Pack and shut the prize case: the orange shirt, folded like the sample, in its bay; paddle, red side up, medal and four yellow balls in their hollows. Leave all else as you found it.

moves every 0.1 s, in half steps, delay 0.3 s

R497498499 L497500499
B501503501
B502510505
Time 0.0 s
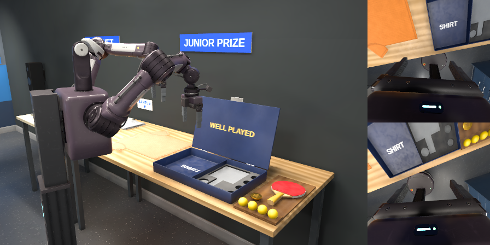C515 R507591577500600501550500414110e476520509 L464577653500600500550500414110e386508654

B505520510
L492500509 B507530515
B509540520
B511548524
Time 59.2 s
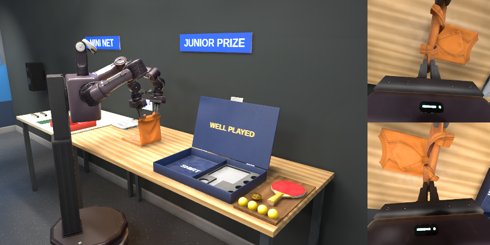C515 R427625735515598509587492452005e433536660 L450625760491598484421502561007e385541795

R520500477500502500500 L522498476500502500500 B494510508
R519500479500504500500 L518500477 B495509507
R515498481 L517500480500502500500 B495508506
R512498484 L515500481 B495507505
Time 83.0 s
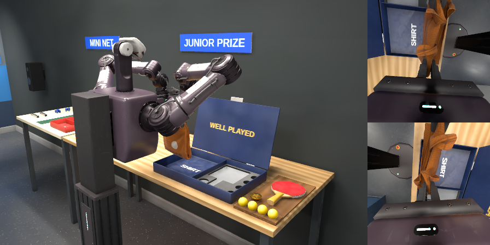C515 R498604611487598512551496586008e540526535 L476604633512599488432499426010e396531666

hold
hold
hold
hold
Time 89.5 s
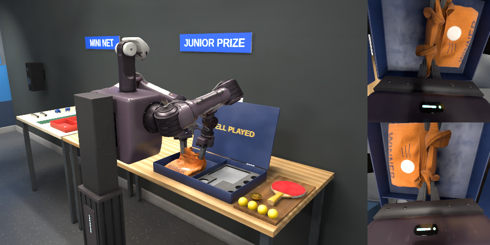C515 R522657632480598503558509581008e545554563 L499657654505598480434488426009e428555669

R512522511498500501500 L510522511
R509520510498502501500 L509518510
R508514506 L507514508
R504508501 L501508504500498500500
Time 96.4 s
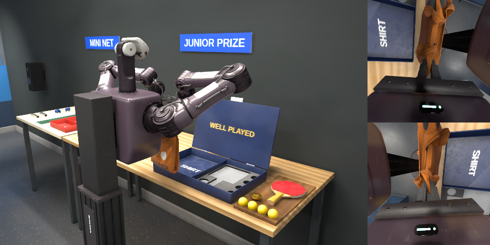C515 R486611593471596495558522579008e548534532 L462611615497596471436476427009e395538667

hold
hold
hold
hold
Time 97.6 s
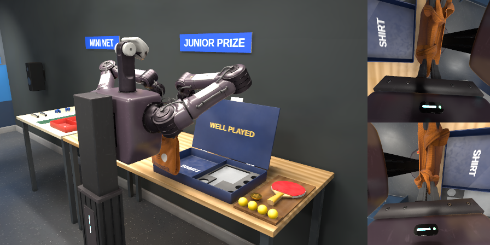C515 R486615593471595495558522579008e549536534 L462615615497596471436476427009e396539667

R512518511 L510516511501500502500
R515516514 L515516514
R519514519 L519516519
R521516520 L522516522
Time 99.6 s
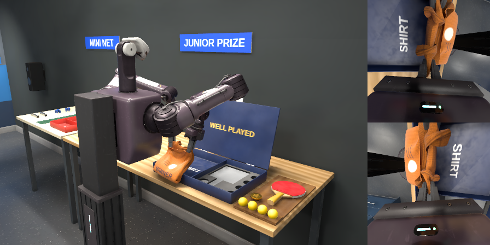C515 R506641614472596496558520579008e549546551 L482642636498596472436477427009e415549670

R518528517e493510523 L516528518
R518528517501500497500 L516528518502498499500
R518526517 L516526518
R516528518 L517526520501500497500
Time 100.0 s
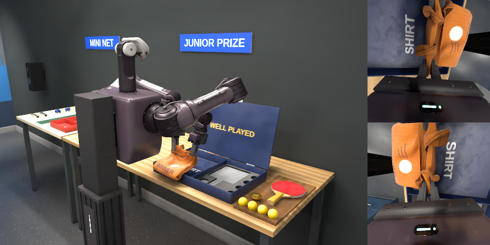C515 R510649619472596497558519579008e548549555 L487648641498596473435478427009e420552670

R516526518502500499500 L518526517e525508494
R518524515 L516524518e525508494
R518522515 L516520518502498499500
R516520518501500497500 L516520518
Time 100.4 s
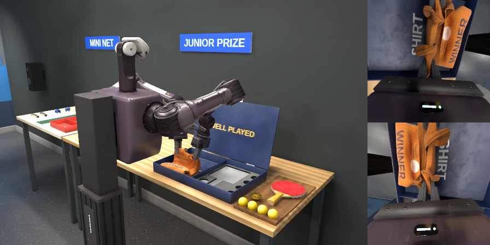C515 R514655623473596497558518579008e547553559 L491655645499596473435479427009e424554670

R516518518 L516520518502500499500
R518516517 L516516518
R518514515502500499500 L516512516
R515512514 L516512516501498497500
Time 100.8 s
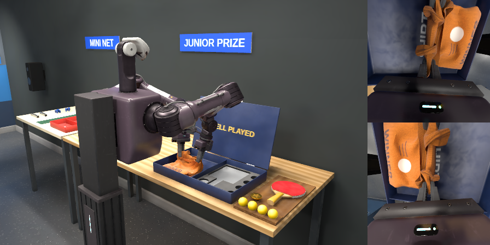C515 R518660627474597498558517579008e546556562 L495660649499597474435479426009e429557669

R516510516 L516510516
R515508514501500497500 L513508515502500499500
R513508515 L513508515502500499500
R513508513 L513506515
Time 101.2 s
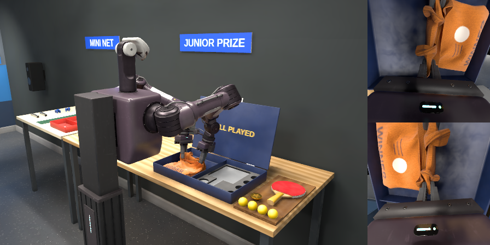C515 R522663631474597499558516579008e544558565 L499663654500597475435481426009e432559668

R512506511 L512504511
L506502506
hold
hold
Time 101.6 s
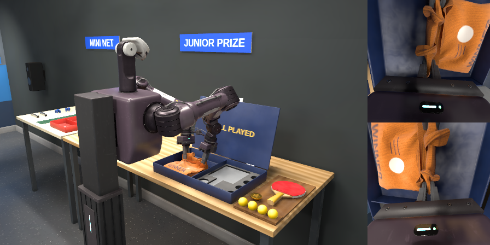C515 R525665635475597499559516579008e543560568 L502665657501597475435481426009e435561667

hold
L499498498
hold
L499498498502500499500
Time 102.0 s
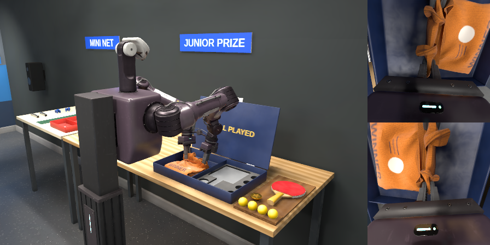C515 R526665635475597499559515580008e543560568 L502665658501597475435482426009e435561667

R499500498502500499508 L499498498502500499510
R503500501501500497500 L501500502501500497507
R503500503503500497520 L504502505503500497519
R504500507504500494500 L504502507505500496500
R507500508506500494532 L506500506506500494521
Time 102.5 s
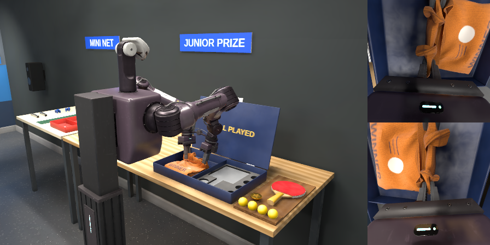C515 R526666636476597500559515580008e543560568 L503665658501597476435482426009e435561667

R507498508508502491500 L506498506510500491500
R504496507510502491510e499490498 L506496506511500490515
R504494507510502491500e499492498 L508494506511500490500
R506494506510502491500e501498497 L507494508510502493500
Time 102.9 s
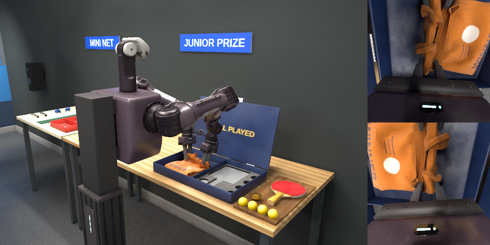C515 R528666638480598504560509580040e543560567 L504666660505598480434488426040e433561668

R507494508510502491500 L507494508510502493500
R509494510510502491500 L509494510511500490500
R512494511510502491500 L511492509511500490500
R512492511510502491503 L512492511510502491500
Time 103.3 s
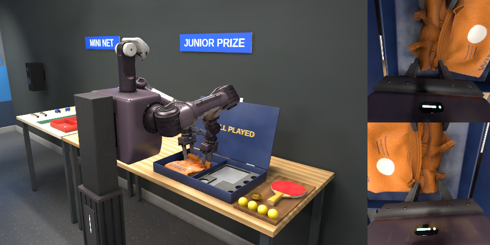C515 R529665640487599511561499579048e544558566 L506665662511599488433498426049e431559669

R512490511510502491500 L513490513510502491500e503490497
R512488511510502491500 L510488511510500493500e501490497
R509484508508502493500 L509484508510500493500
R505480503506502494492 L503480503508500493492
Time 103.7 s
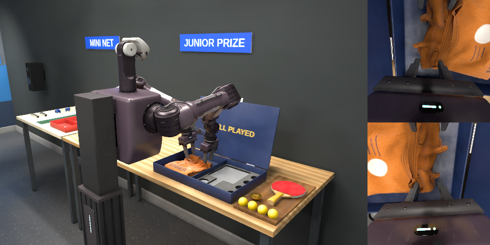C515 R532664642495598518562489578048e545557565 L509664664519598495433509427049e430558669

R498474494504502494500 L496474495505502496500
R489470487503502497479 L488470489503502497482
R483472480503502497500 L483472480503500497500
R482478478503500497500 L482478478503500497500
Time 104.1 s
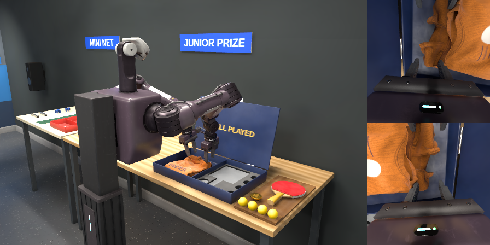C515 R534660644500597523562481576051e545554563 L510660666524597502433518428049e427555669

R489490485 L489488487
R496498495
hold
hold
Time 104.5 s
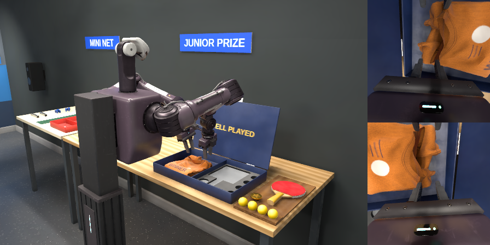C515 R530655640503597526562478575030e546551559 L507655662526596504433521428031e423553670

hold
L497498497
hold
hold
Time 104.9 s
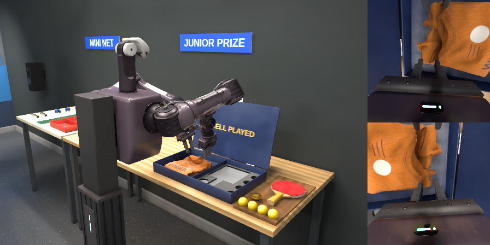C515 R530655640502597526562479575030e546551559 L507655663526597503433520428031e423553670

R489502493499504503506 L496502489501500502506
R479506488497506503500 L491506478499500503500
R475514483497504503500e498506507 L485514473497500503500
R477520482497500503500e498506507 L482520476497500503500
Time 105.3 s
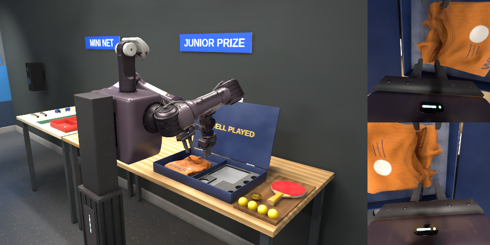C515 R530655640502597526563479575030e547552559 L507655662526597504433520428031e424553670

R484524484497500503500 L486526483497500503500
R492528488497500503500 L493528490497500503500
R496530493497500503500 L496528495497500503500e518510496
R499526498497500503500 L497526497497500503500e516510497
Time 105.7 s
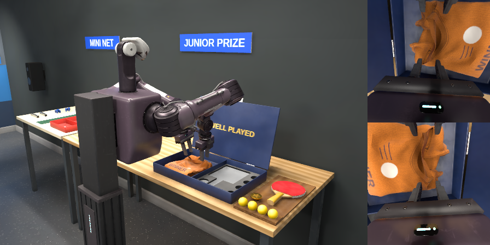C515 R526659637500597523565482574036e546553560 L504659657523597502433517428037e424555670

R499520498 L499518498
R499514498 L499514498
R499510498 L497510499
R499506498 L497506499
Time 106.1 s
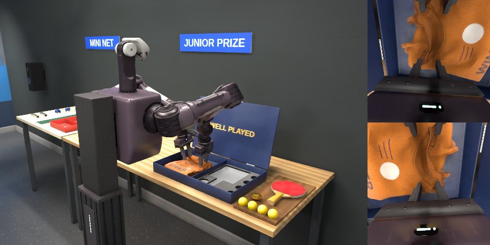C515 R525665636498598521565486574036e546557562 L503665657521598499432514428037e426557670

L499502498
R497500499
hold
hold
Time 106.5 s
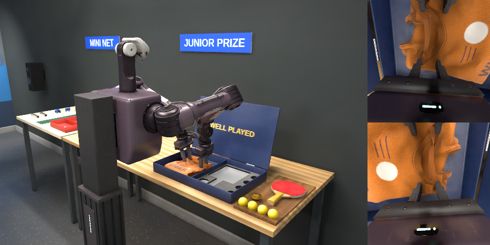C515 R525667636498598521565486574036e546558562 L503668657521598499432514428037e427559670

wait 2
R502500499500500500494 L500500500500500500492
R504502501500500500490 L503502503500500500490
R503502503500500500490 L503502503500500500490
R503500503500500500490 L503500503500500500490
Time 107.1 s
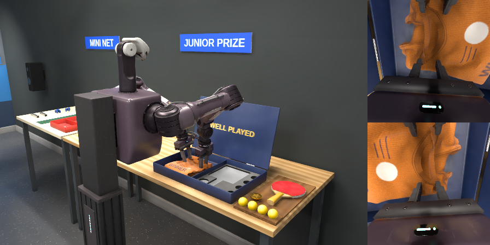C515 R525668636498598521565485574036e546558562 L503668657521598499432514428037e427559670

R503500503500500500490 L503500503500500500490
R505500503500500500490 L503500503500500500490
R505500503500500500490 L505500503500500500490
R503500503 L506500504500500500492
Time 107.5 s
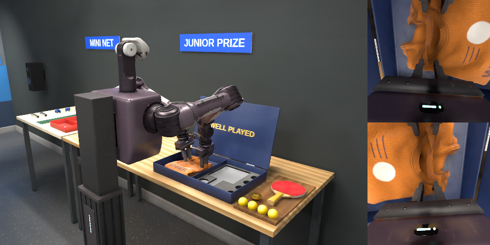C515 R526668637498598521565486574026e546559563 L504668658521598499432514428026e428559670

R504500505500500500492 L504500505500500500492
R506500504500500500492 L503500503
L503500501502500499495
R499498498502500499495
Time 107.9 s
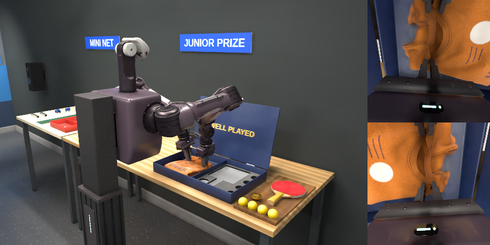C515 R527668639498598520565486574007e546559564 L506668659521598499432514428006e428560670

R499498498
R501498497500500500500
hold
R499500498
